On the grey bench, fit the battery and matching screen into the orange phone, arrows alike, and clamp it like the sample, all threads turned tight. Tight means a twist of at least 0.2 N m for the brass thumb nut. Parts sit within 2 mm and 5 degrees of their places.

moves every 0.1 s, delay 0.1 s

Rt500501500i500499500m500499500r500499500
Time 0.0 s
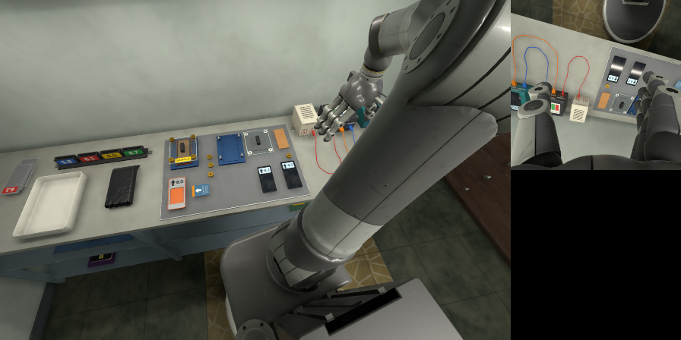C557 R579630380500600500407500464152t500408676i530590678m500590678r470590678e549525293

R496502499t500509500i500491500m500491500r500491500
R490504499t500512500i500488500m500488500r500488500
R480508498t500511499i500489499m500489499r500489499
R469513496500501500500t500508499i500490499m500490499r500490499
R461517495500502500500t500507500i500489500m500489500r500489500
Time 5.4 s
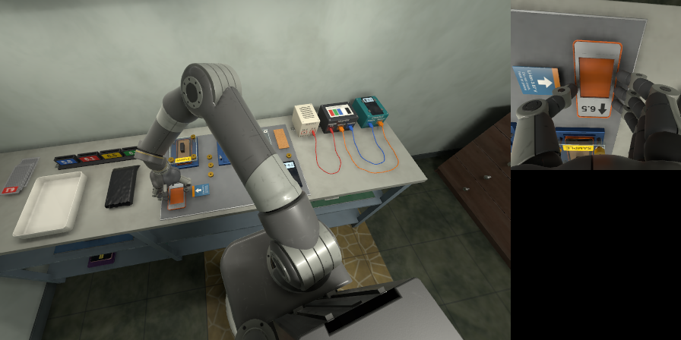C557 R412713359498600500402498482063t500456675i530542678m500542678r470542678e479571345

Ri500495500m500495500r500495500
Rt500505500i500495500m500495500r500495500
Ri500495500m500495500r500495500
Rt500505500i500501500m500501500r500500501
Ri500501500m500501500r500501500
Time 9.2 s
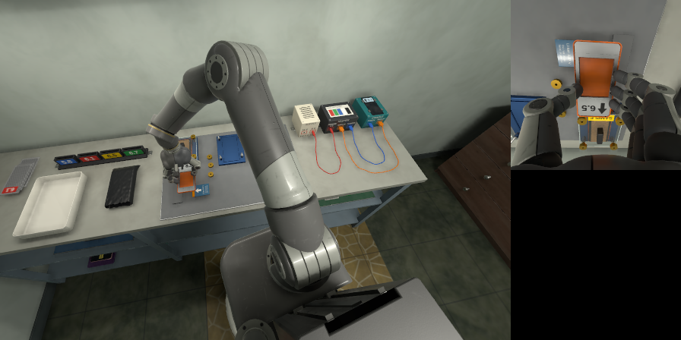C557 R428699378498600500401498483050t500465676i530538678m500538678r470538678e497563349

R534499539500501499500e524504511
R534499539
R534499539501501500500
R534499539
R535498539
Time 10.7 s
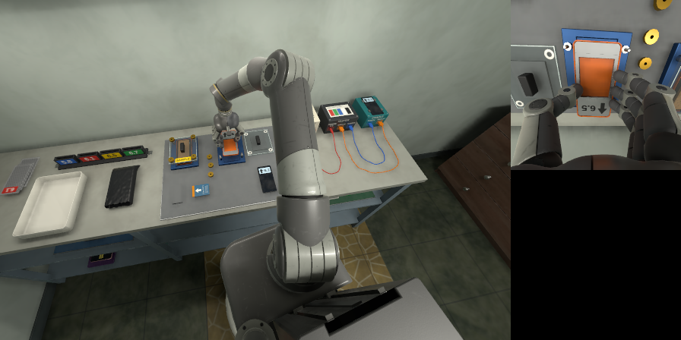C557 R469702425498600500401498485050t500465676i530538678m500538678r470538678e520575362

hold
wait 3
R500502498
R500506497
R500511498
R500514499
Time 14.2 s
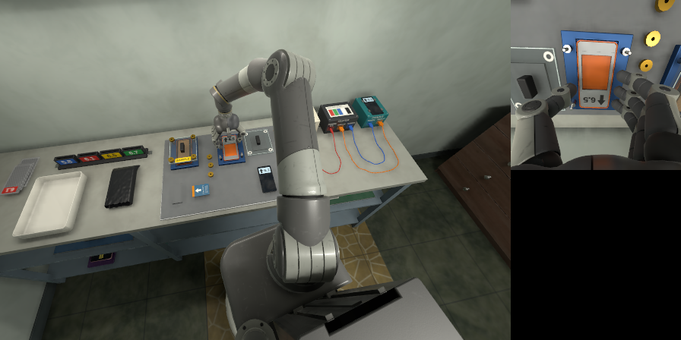C557 R469702424498600500401498485067t500454676i530543678m500543678r470543678e520575361

hold
hold
hold
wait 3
R498500496500497500500t500508500i500495500m500495500r500495500
R496500491500495500500t500510500
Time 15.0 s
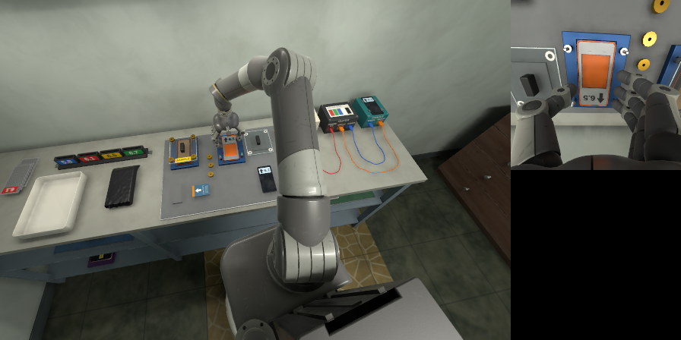C557 R469701424498600500401498485067t500454676i530543678m500543678r470543678e521574361

R494500487500491500500t500505500i500495500m500495500r500495500
R492500483500487500500t500505500i500495500m500495500r500495500
R490500480500485500500t500501500i500499500m500499500r500499500
R489500478500483500500t500507499i500497499m500497499r500497499
R489501477500482500500t500502500i500497500m500497500r500497500
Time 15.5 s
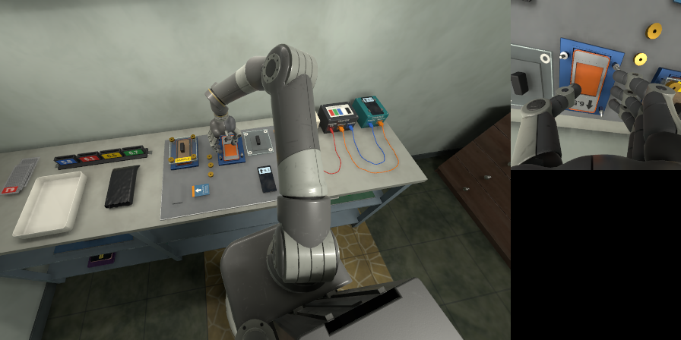C557 R464701414498600500407498463052t500462676i530537678m500537678r470537678e520570359

R489501476499482500500t500506499i500496499m500496499r500496499
R489500476499483500500t500499500i500498500m500498500r500498500
R488500477500483500500
R488500477500482500500t500498501
R489500477500482500500
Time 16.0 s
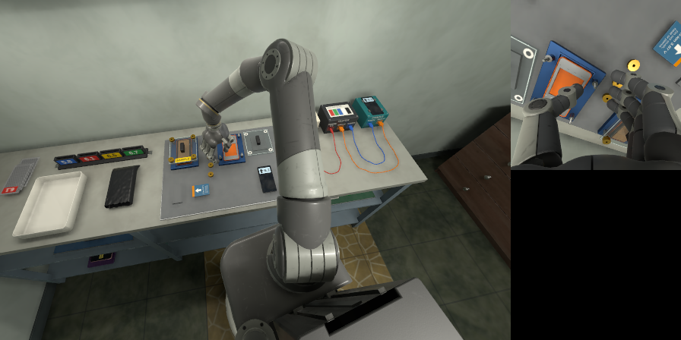C557 R459701403499600499423498436046t500465675i530534678m500534678r470534678e519568357

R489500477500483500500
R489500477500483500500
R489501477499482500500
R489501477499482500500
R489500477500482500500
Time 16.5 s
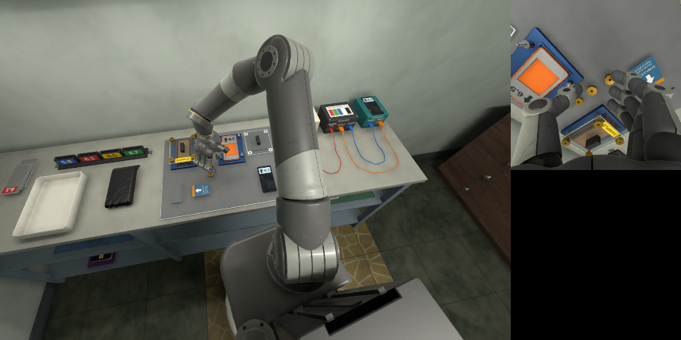C557 R452701390499600499450498414047t500464676i530534678m500534678r470534678e516565356

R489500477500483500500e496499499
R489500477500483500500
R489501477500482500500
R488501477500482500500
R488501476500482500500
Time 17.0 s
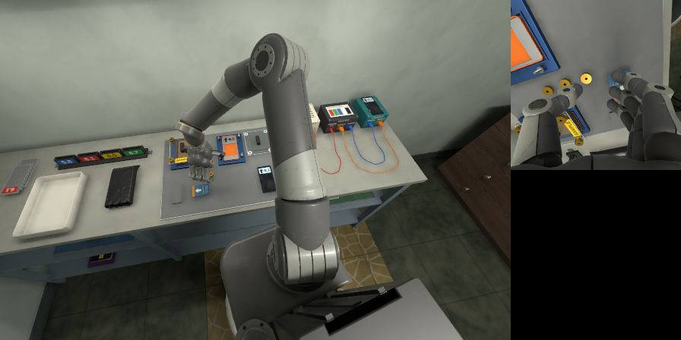C557 R446702377500600499482499402047t500464676i530534678m500534678r470534678e513564354

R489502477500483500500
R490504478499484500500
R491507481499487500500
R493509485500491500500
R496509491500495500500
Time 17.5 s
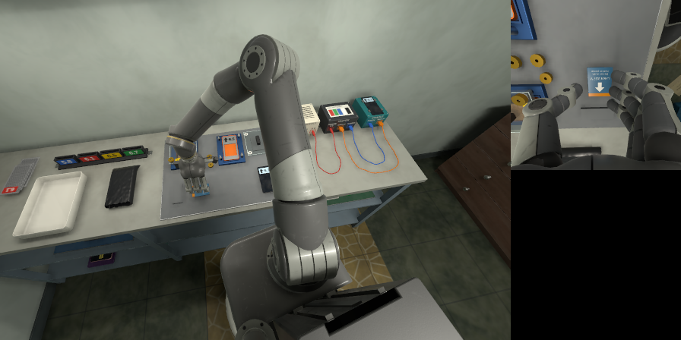C557 R440704365500600498513498401047t500464676i530534678m500534678r470534678e508564354

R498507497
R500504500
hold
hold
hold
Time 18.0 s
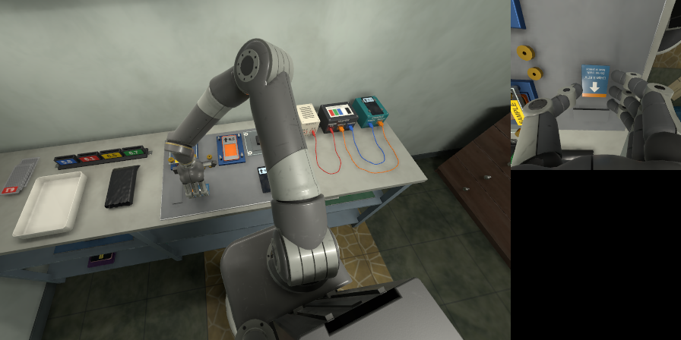C557 R439707362500600498518498402047t500464676i530534678m500534678r470534678e506566354

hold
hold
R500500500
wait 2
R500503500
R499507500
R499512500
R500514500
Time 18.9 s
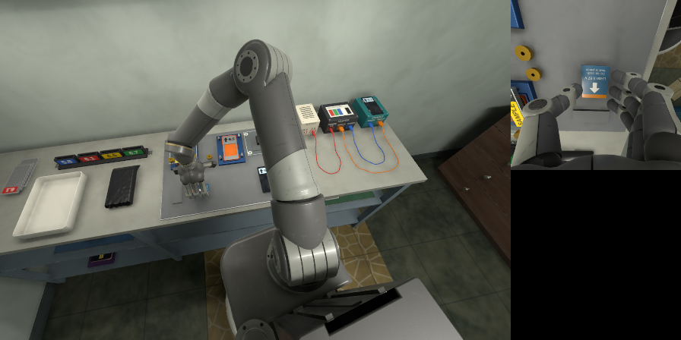C557 R439709363500600498518498402047t500464676i530534678m500534678r470534678e505567355

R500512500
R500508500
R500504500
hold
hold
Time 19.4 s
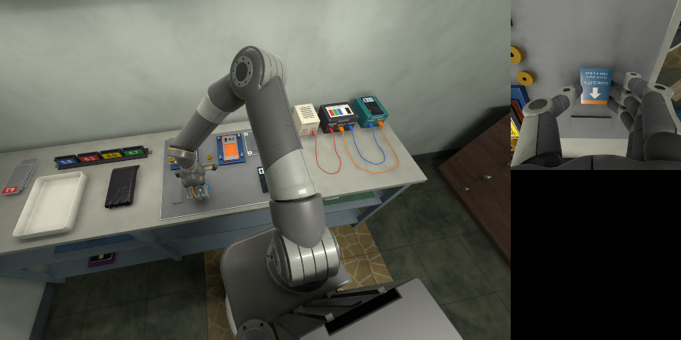C557 R438714363500600498518498402047t500464676i530534678m500534678r470534678e503571356

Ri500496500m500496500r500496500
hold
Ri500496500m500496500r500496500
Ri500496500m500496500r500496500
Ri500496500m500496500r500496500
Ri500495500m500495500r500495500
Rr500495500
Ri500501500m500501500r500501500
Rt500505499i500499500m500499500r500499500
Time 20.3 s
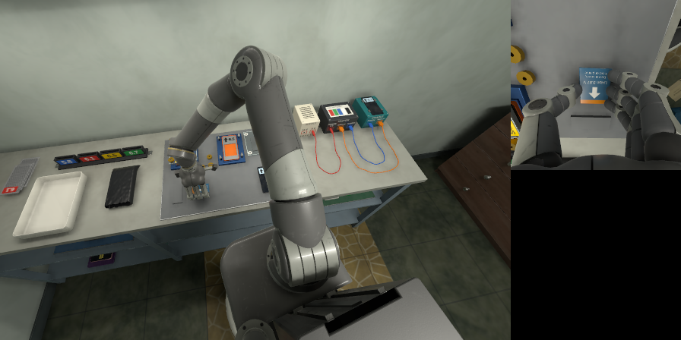C557 R438714363500600498518498402042t500463676i530529678m500529678r470529678e503570356

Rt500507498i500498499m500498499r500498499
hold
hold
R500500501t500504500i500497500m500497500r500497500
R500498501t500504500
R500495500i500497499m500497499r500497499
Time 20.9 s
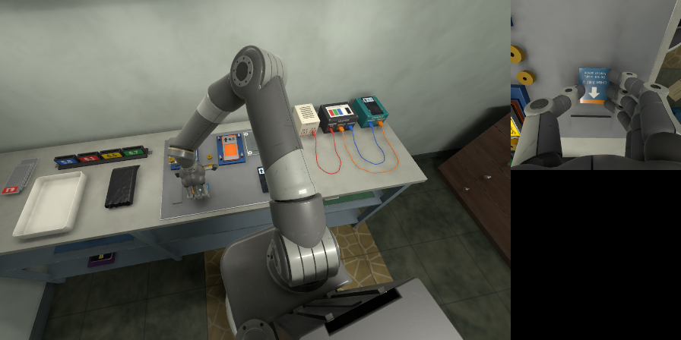C557 R439713363500600498518498402034t500470675i530527678m500527678r470527678e503570356

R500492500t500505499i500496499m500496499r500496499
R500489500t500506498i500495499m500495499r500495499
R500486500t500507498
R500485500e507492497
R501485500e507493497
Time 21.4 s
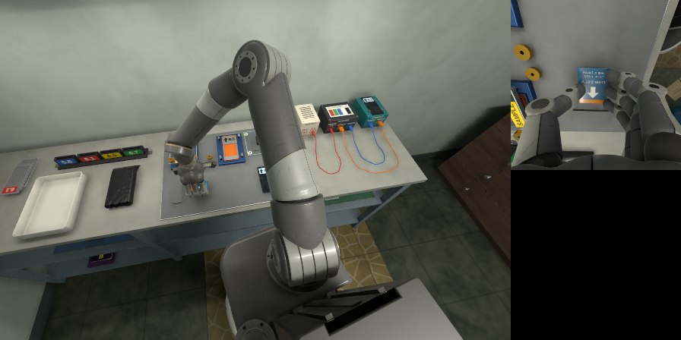C557 R438708363500600498518498402033t500469675i530525678m500525678r470525678e505567355

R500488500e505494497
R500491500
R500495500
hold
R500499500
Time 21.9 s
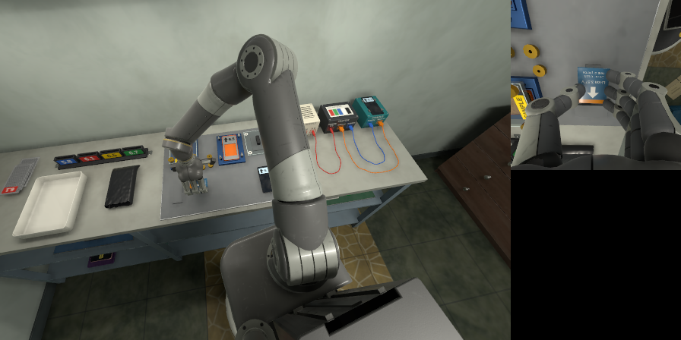C557 R438703362500600498518498402033t500469675i530525678m500525678r470525678e507564353

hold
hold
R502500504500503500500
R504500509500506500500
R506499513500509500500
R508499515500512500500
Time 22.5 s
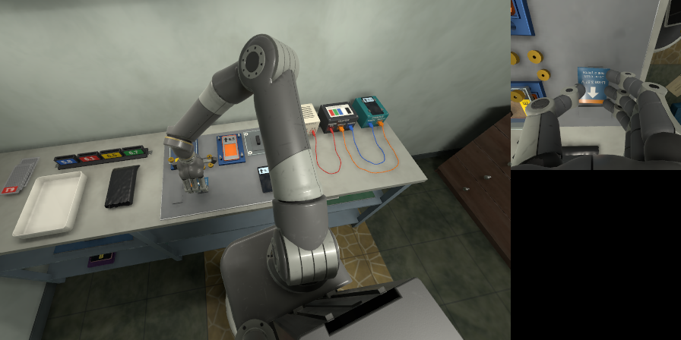C557 R440702365500600498511498401033t500469675i530525678m500525678r470525678e508564353

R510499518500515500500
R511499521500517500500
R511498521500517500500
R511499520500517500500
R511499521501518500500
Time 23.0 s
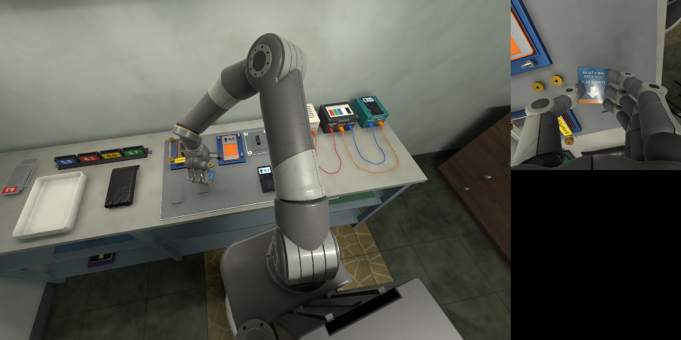C557 R445702375500600498481498402033t500469675i530525678m500525678r470525678e512564354

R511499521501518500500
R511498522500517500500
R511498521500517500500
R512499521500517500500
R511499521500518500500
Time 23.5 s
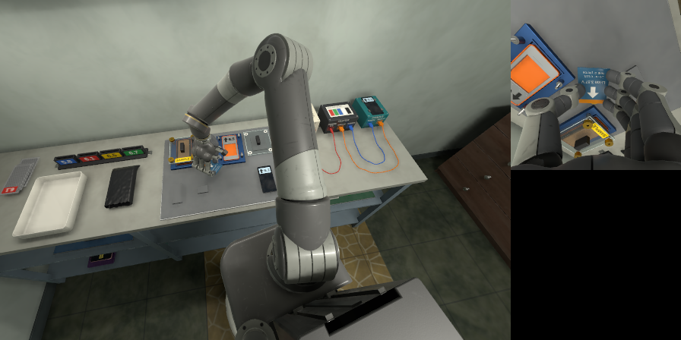C557 R452701389499600498446498416033t500469675i530525678m500525678r470525678e516564355

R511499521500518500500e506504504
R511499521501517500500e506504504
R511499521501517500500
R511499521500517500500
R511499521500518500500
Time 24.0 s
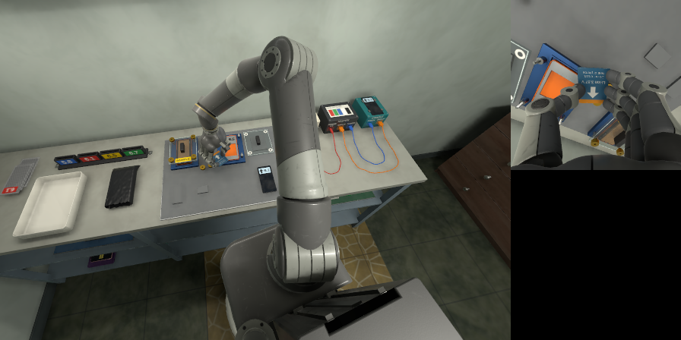C557 R458701401499600499421498439033t500469675i530525678m500525678r470525678e519567357

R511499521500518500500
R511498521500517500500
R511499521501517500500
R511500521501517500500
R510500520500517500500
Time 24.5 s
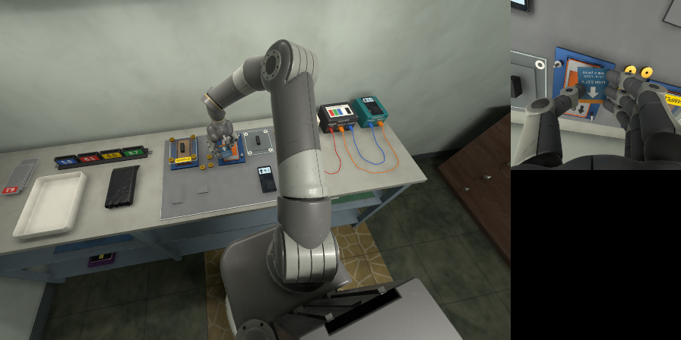C557 R464701411498600500406498466033t500469675i530525678m500525678r470525678e520568358

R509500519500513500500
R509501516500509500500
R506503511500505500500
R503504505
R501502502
